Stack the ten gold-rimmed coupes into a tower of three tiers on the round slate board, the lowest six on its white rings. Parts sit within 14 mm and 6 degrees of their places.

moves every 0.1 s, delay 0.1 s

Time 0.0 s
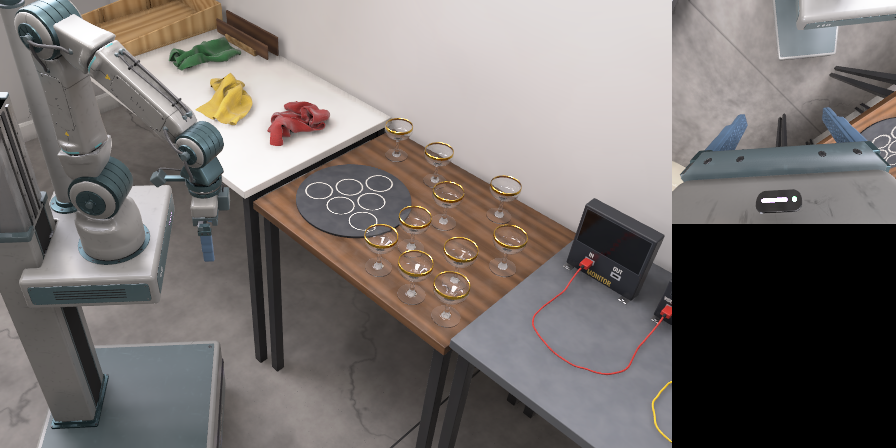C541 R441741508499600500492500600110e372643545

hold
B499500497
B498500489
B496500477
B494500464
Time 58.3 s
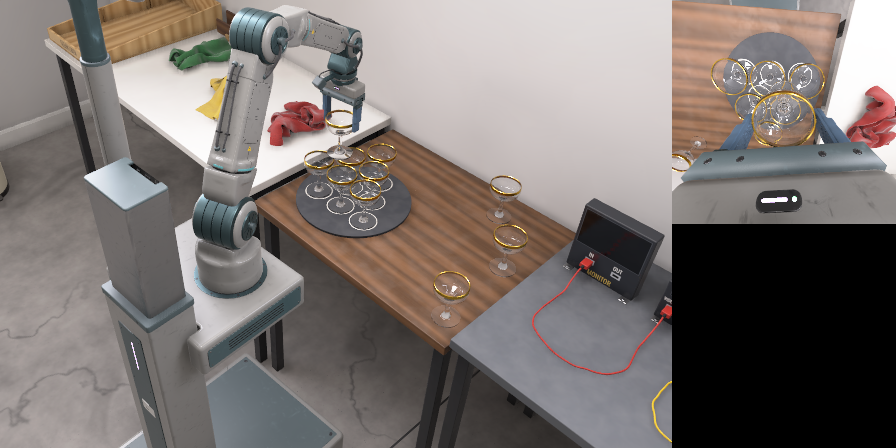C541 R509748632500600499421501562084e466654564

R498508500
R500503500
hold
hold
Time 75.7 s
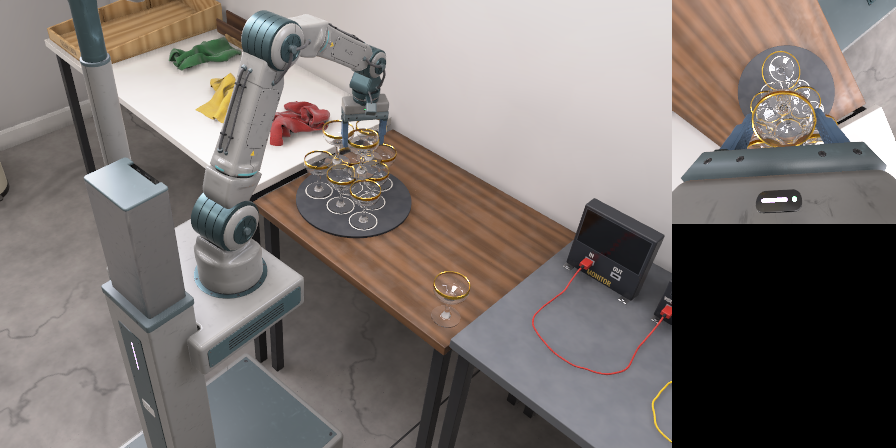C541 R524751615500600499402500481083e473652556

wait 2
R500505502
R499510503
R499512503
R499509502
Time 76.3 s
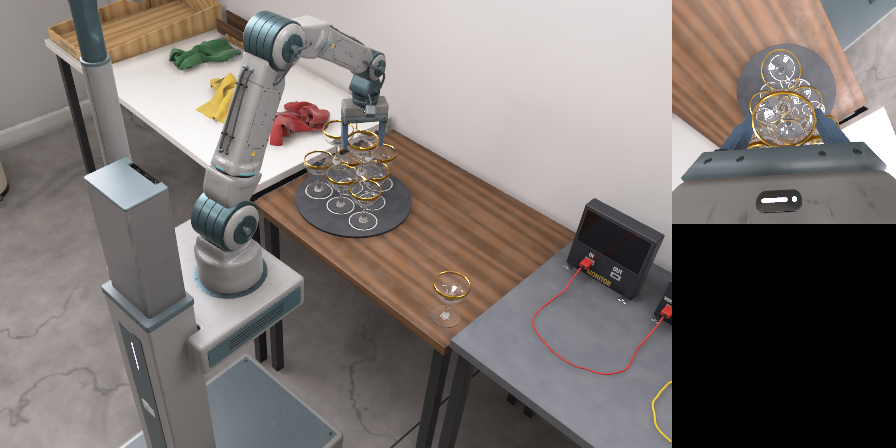C541 R524754616500600499402500481083e474653557

R500506501
R500504500500500500527
hold
hold
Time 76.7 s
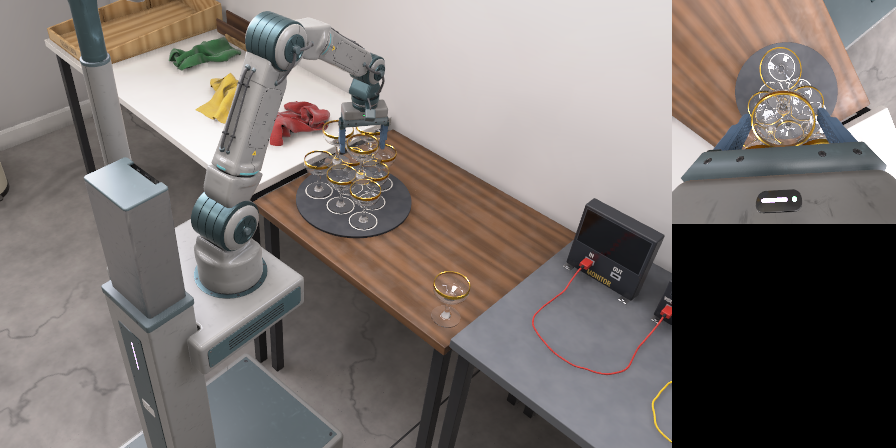C541 R524756616500600499402500481108e475654558

R500500500
R500498500
R500487500
R500476499
R504473493500502500500
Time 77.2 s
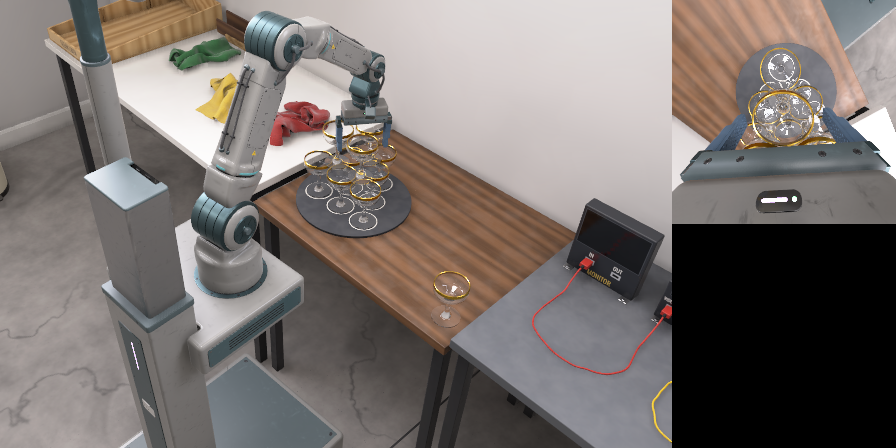C541 R524753616500600499402500481110e474653557

R510477484500504500500
R519484470500507500500
R525490459500509500500
R528499451500511500500
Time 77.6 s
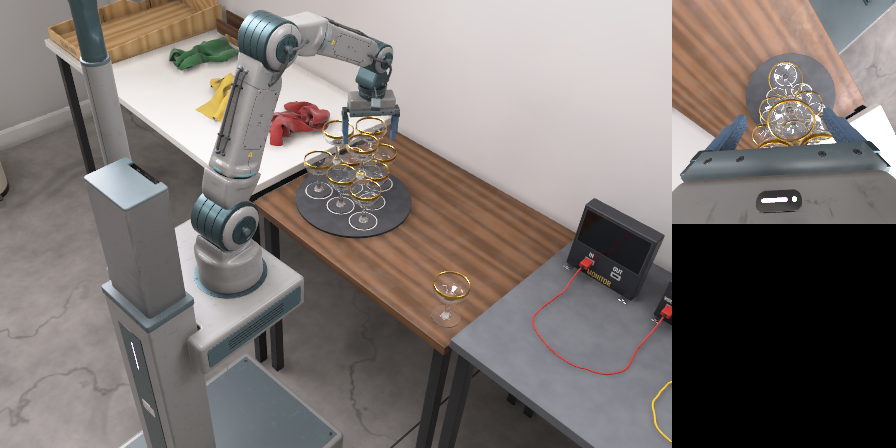C541 R529744608500600499401500488110e472651552

R529507449500511500500
R528511447500511500500
R528512447500510500500
R527512447500510500500
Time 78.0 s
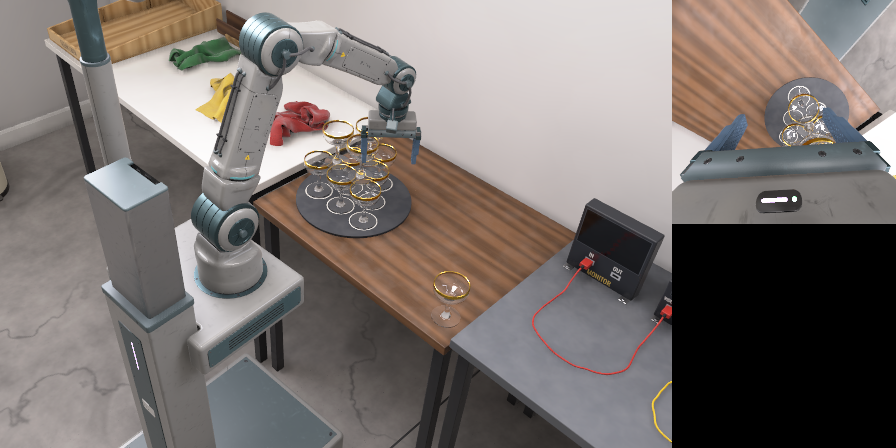C541 R540747587500600500400500503110e473649546

R527512447499511500500
R527511447499511500500
R527511446500511500500e514504496
R527511446500510500500
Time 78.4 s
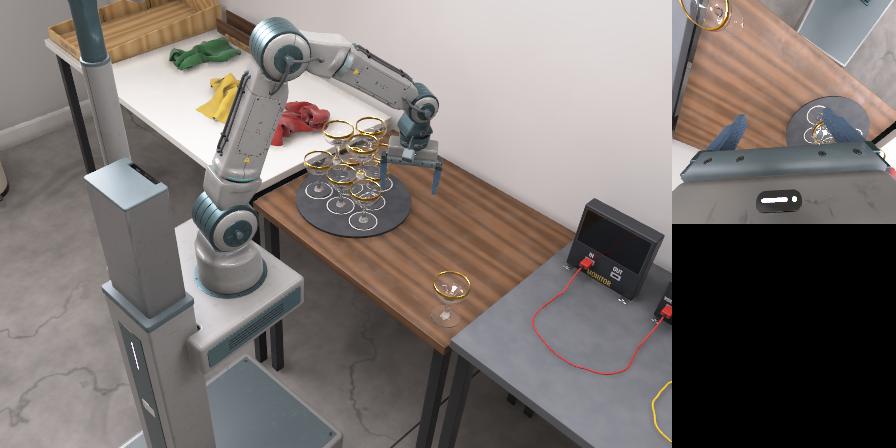C541 R551752566499600499402500518110e478650542

R526511446500510500500
R526511446499511500500
R527511446500511500500
R526513447500510499500
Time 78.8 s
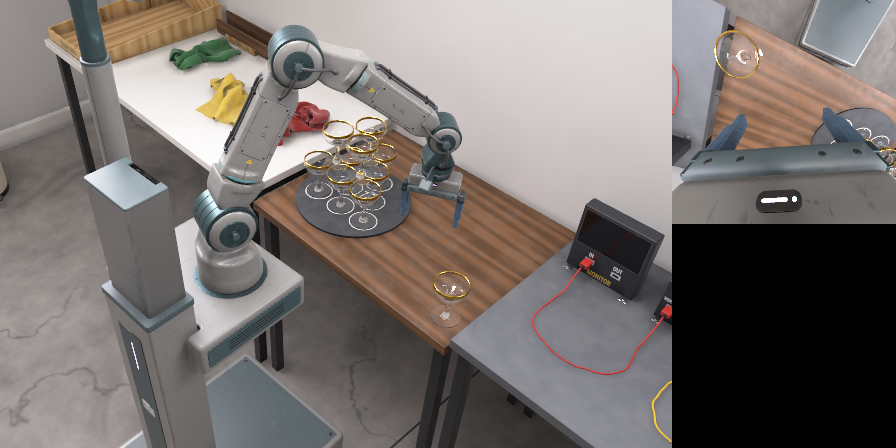C541 R561756544499600500405499532110e485652539

R526516448500510499500
R522524454499511500500
R518533463499511500500
R511538477500509500500
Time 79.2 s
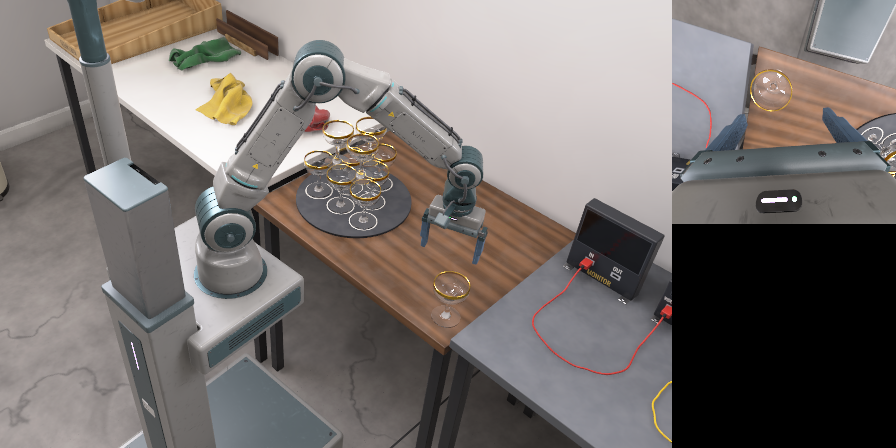C541 R571764524499600500411499546110e496657536

R505535489500506499500
R501523497
R500510500
R500502500500500500500
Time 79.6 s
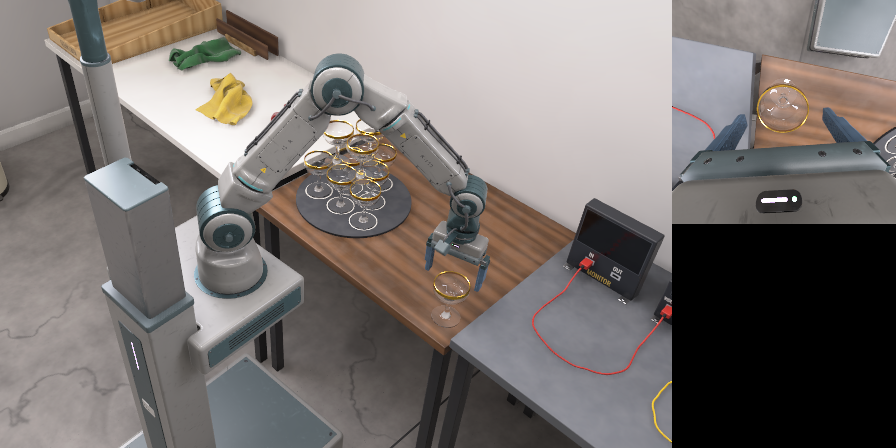C541 R573776520499600500415500552110e505663535

hold
hold
hold
hold
R501507500
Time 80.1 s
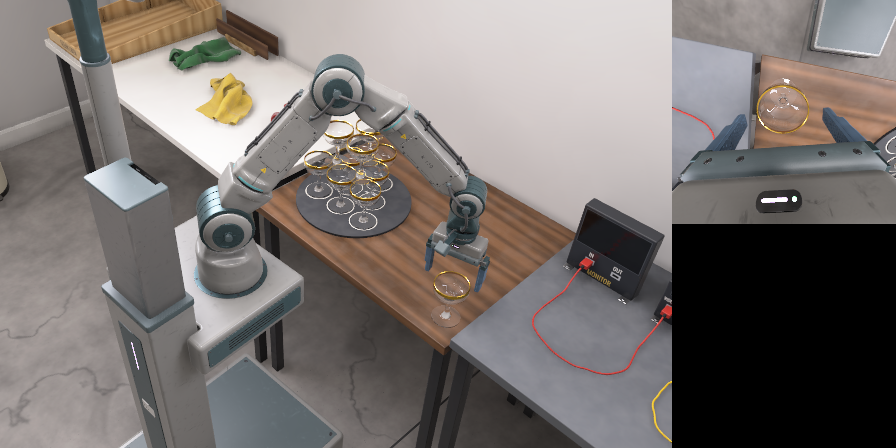C541 R573776520499600500415499552110e506664535

R501514500
R500519500
R499518500
R499514500
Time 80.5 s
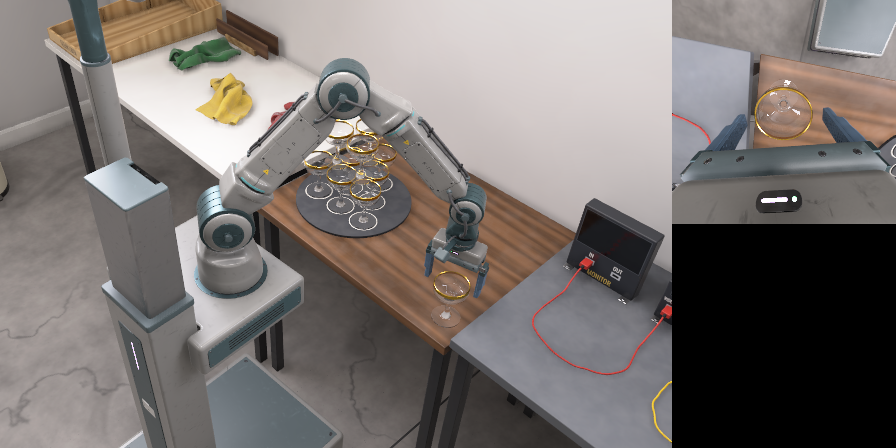C541 R573782520499600500415499552110e508666535

R500510500
hold
R500501500
hold
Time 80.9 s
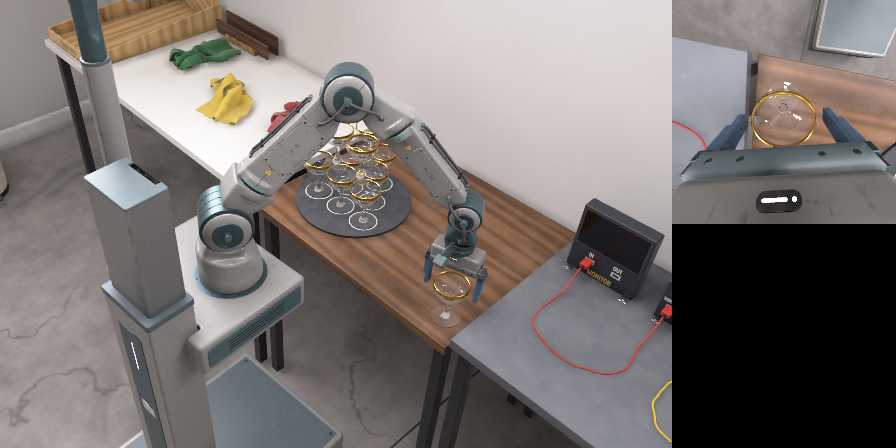C541 R573785520499600500415499552110e510667535

R500500500500500500460
R500500500500500500460
R500500500500500500460
R499500500500500500490
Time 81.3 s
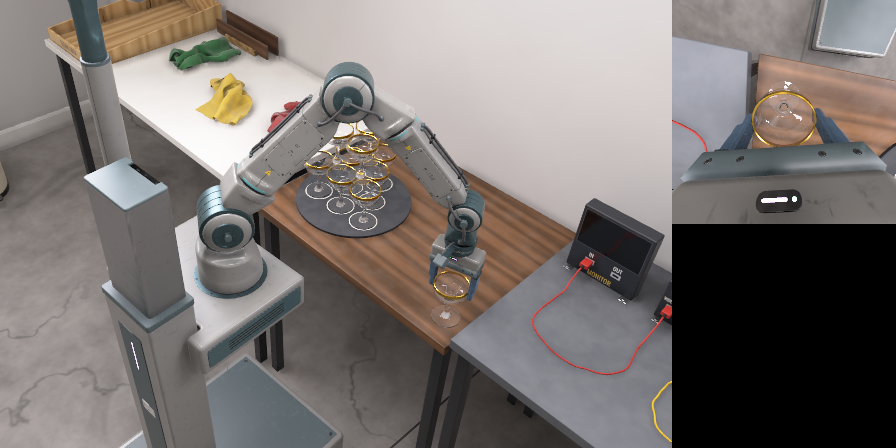C541 R573785520499600500415500552083e510667535

R499496500500500500490
R499490500500500500490
R499483504
R498478509
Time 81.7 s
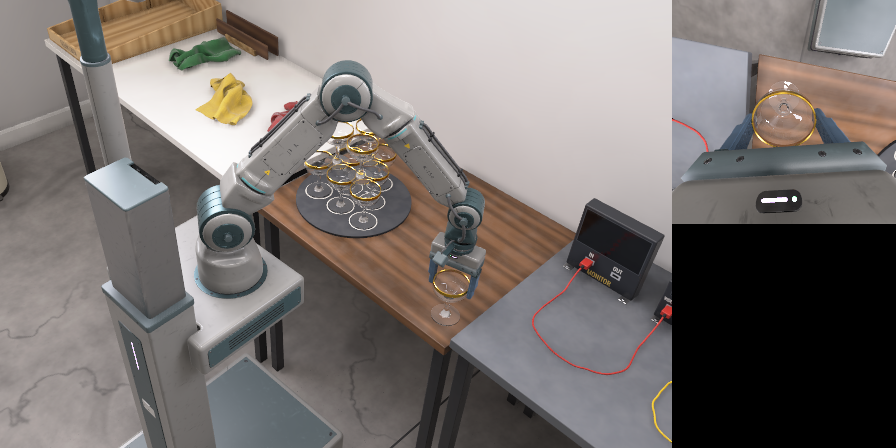C541 R573783520499600500415499552083e510667535

R494474517500501500500
R492470524
R489469531
R488469535
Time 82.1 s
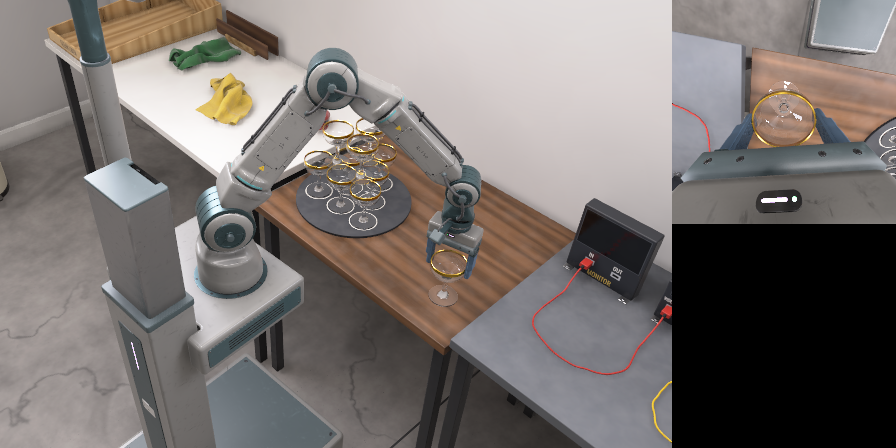C541 R570772527500600500415500553083e503661537

R485469538
R483469541
R482469543500501500500
R481469545
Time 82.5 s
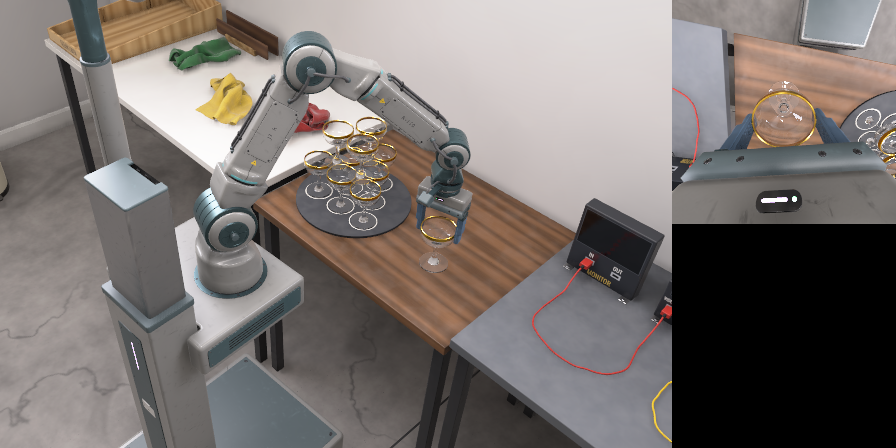C541 R564760543500600499415500553083e492655541

R479468545
R477468545
R476469544
R475469545
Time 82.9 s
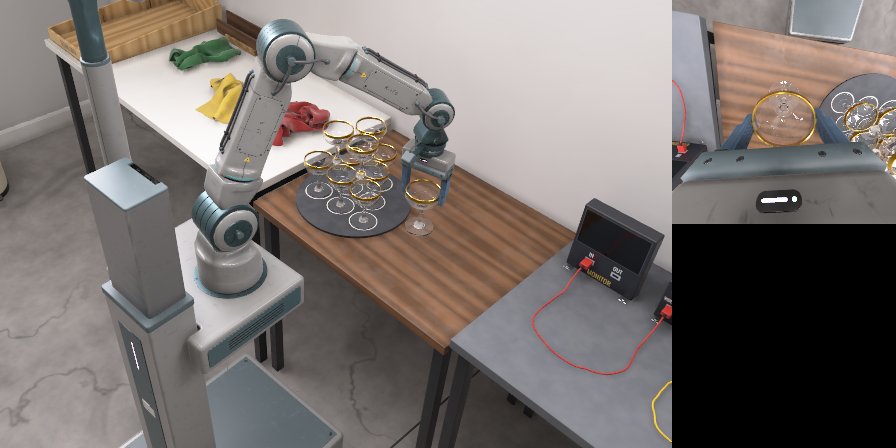C541 R556747561500600499416500554083e480651542

R474469545
R474468545500501500500
R475468545
R477468547
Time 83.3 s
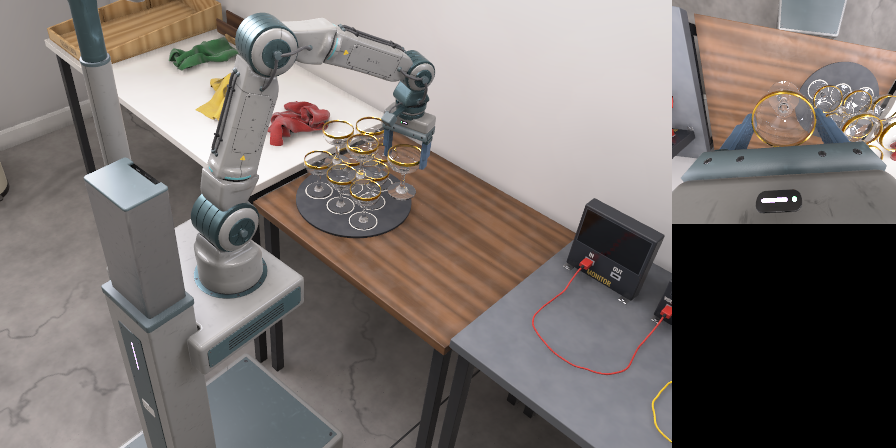C541 R545735579500600499416501554083e472648543

R478470548501500501500
R479471548
R479474549
R477477551500501500500
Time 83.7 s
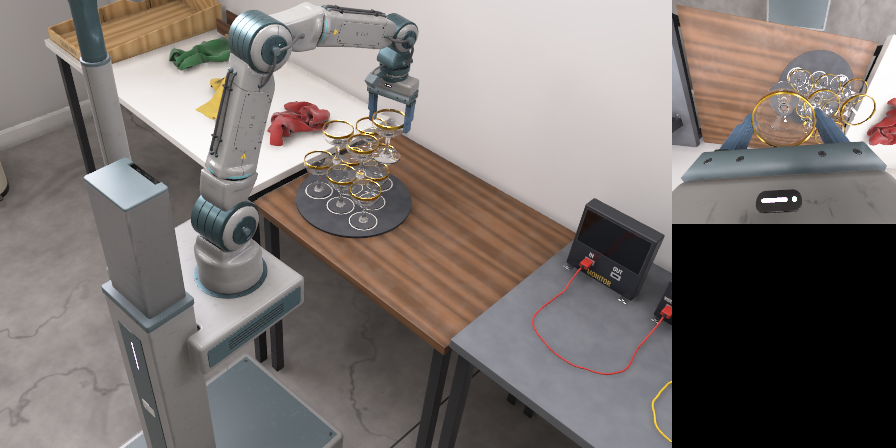C541 R537723598500600499416500555083e469648545

R475483552
R473489552e497507524
R473497547
R476506539
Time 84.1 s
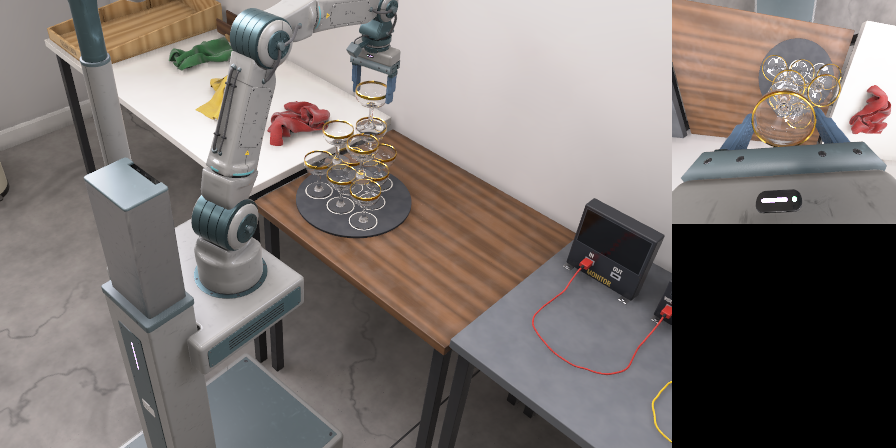C541 R527717619500600499417501556083e468650553

R484512526
R492515513501501500500
R497513505
R499508501
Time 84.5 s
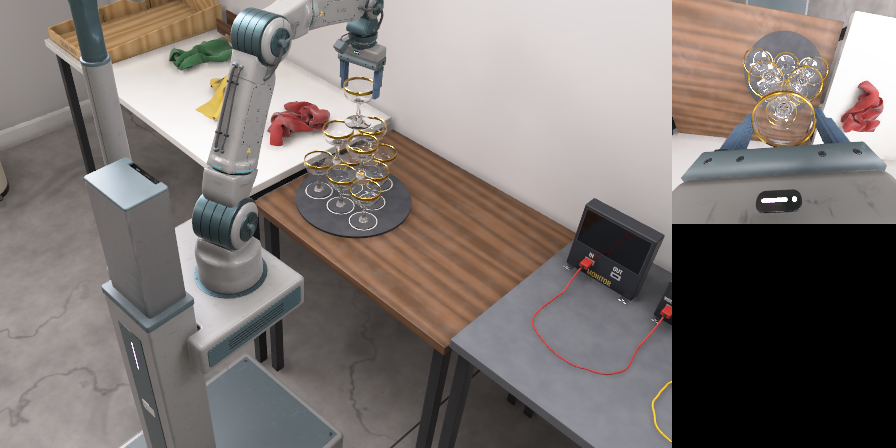C541 R521722629500600499417500556083e468652560

R501503500
hold
hold
hold
R500504500
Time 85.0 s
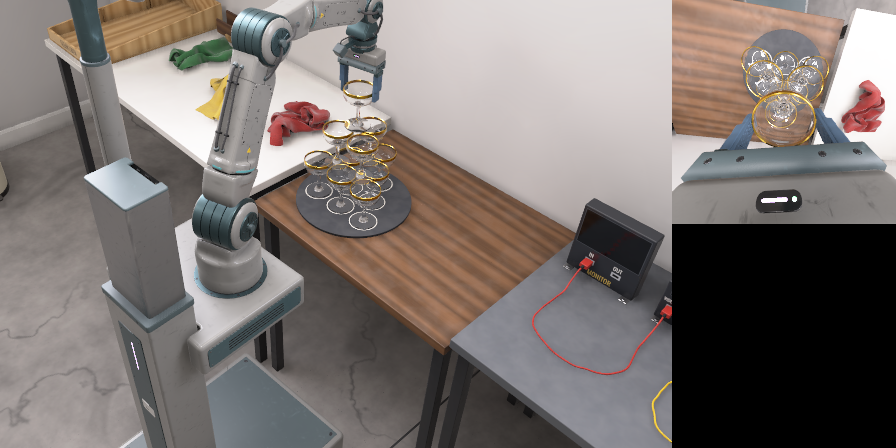C541 R521723629500600500417500556083e468653560

R500509500
R500512500499500500500
R501510500
R501507500
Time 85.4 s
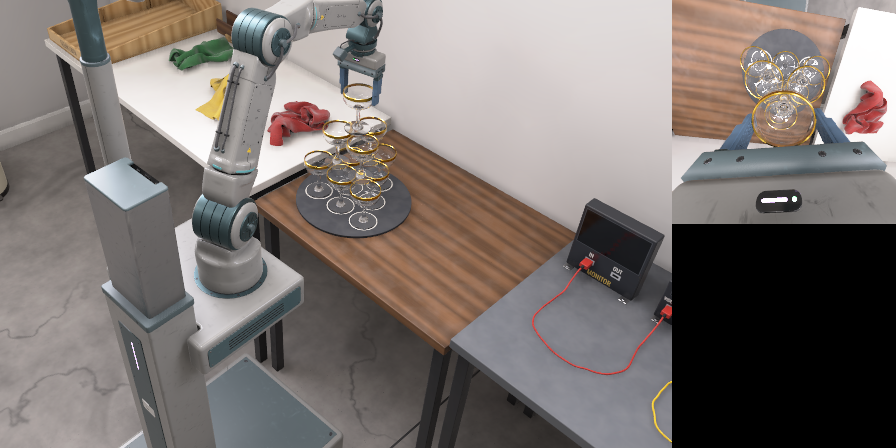C541 R521726629500600499417501556083e468653561

R500504500500500500527
hold
hold
hold
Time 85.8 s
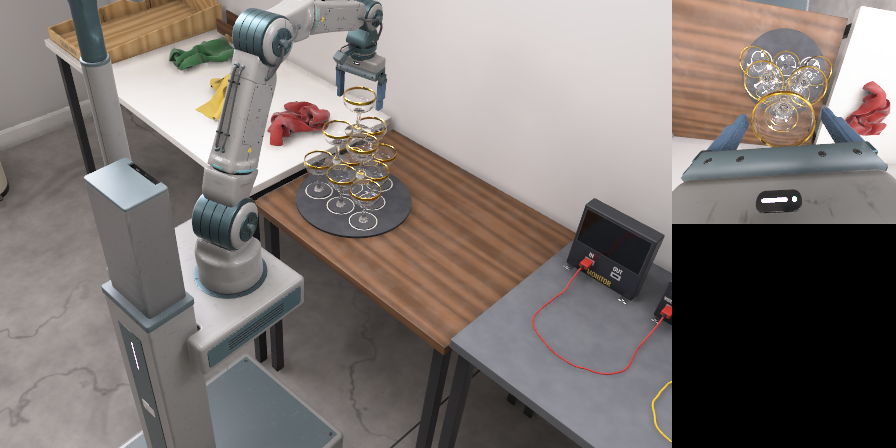C541 R521728629500600499417501556110e468653561

R500499499
R500491499
R499482498
R496474493
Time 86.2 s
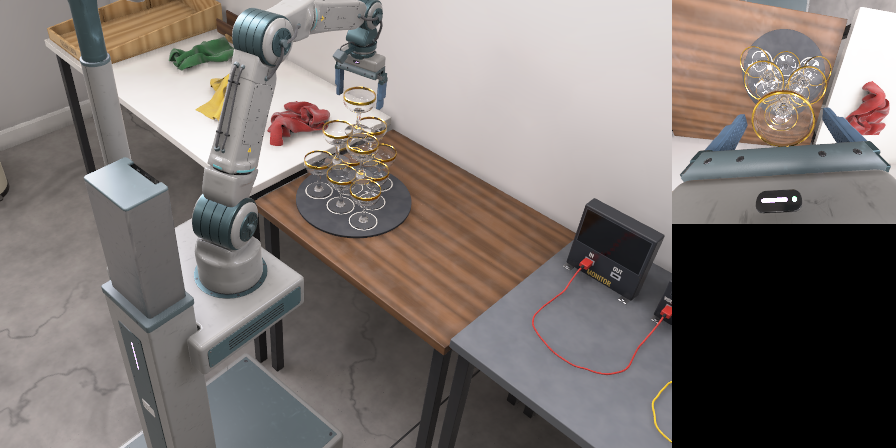C541 R521726629500600499417501556110e468653561

R490473486
R482475474
R474479463
R470483456
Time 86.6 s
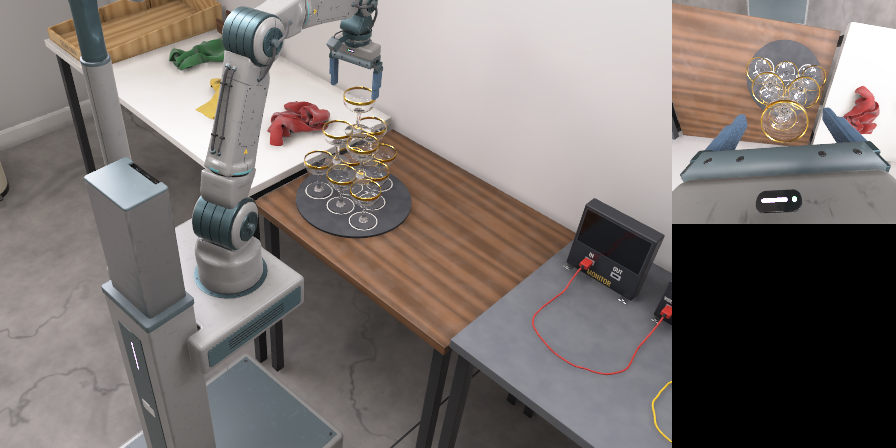C541 R516716621500600499417501556110e464650554

R469486455
R473490462
R479492471
R489495484
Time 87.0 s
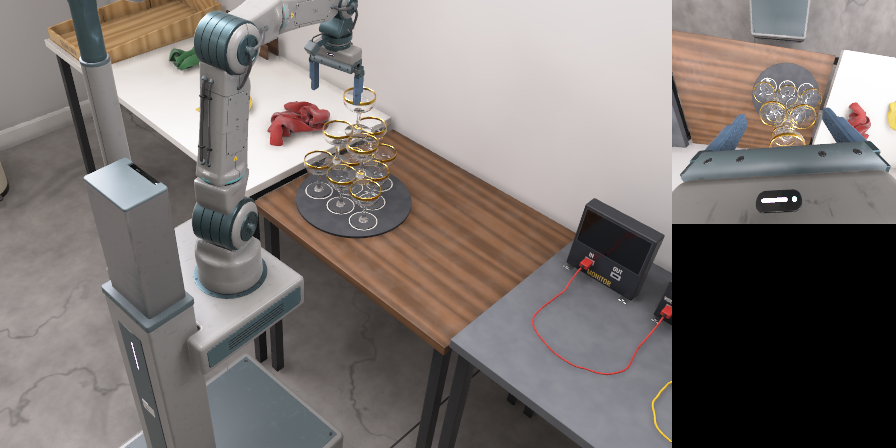C541 R504711605501600499417501556110e455644535

R496496494
hold
hold
hold
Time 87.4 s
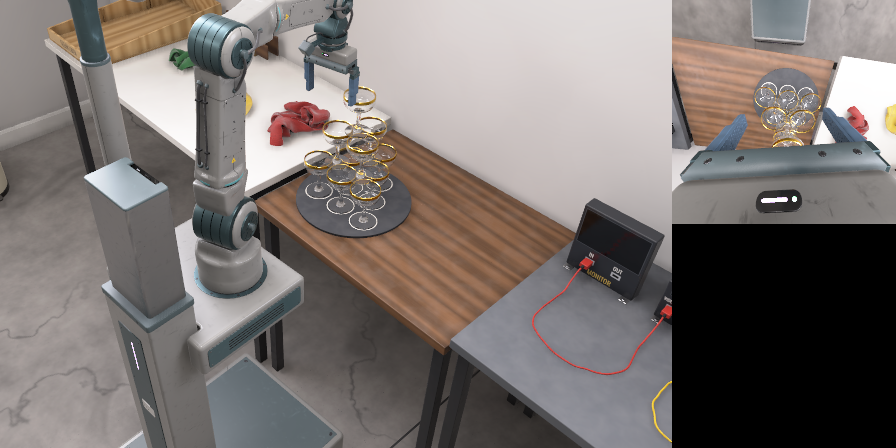C541 R502710602500600499417501556110e453643531

hold
hold
hold
hold
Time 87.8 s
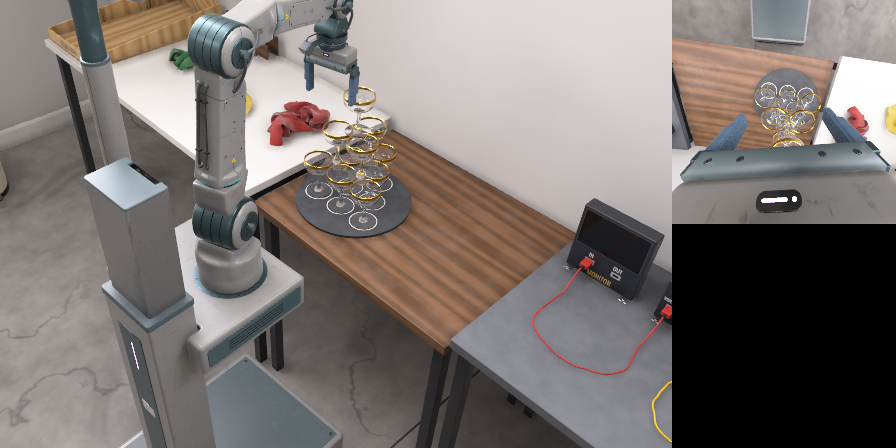C541 R502710602500600499417501556110e453643531

hold
hold
hold
hold
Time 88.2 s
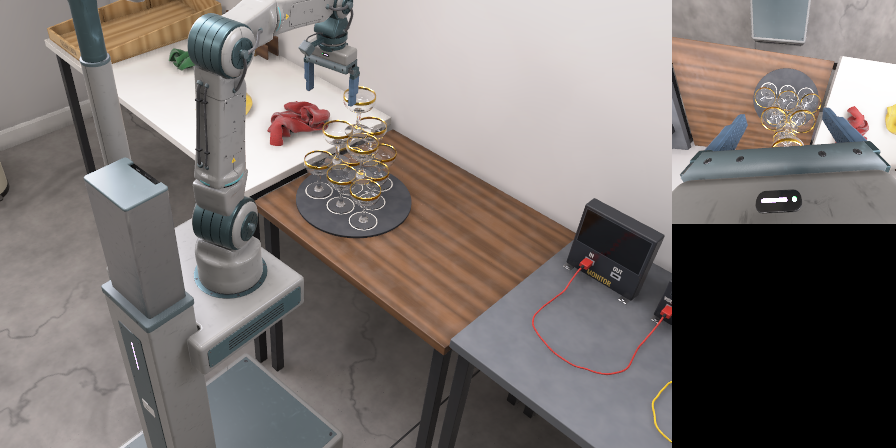C541 R502710602500600499417501556110e453643531

done
